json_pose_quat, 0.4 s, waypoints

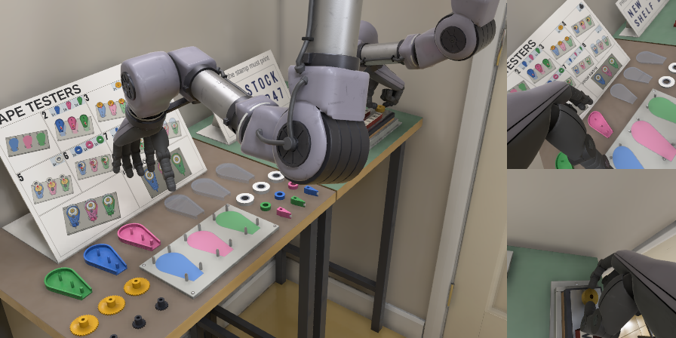R 341 -395 45, 4 10 -99, -50 -86 -11, 11, tips 15 28 108, 22 62 109, 5 44 64, -12 42 57, -28 40 51. L 338 333 167, -19 1 -98, -96 21 19, 96, tips 15 12 123, 26 -105 124, 5 -106 125, -16 -106 122, -40 -102 103. Base. Camera -419 839 708, 61 -60 -51, -71 -70 -2
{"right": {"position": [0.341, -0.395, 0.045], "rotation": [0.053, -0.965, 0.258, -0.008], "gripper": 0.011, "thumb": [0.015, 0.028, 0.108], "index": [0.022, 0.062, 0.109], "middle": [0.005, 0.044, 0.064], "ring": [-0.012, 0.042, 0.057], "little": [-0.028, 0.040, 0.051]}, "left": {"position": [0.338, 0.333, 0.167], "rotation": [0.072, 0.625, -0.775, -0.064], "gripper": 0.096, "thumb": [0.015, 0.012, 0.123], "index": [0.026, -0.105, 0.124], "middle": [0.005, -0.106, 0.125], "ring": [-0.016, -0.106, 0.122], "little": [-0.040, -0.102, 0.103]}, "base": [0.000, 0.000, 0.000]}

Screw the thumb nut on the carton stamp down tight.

{"right": {"position": [0.342, -0.391, 0.044], "rotation": [0.016, -0.778, 0.628, -0.008], "gripper": 0.000, "thumb": [0.016, 0.032, 0.107], "index": [0.022, 0.057, 0.107], "middle": [0.005, 0.045, 0.063], "ring": [-0.012, 0.043, 0.056], "little": [-0.027, 0.040, 0.052]}, "left": {"position": [0.338, 0.334, 0.167]}}
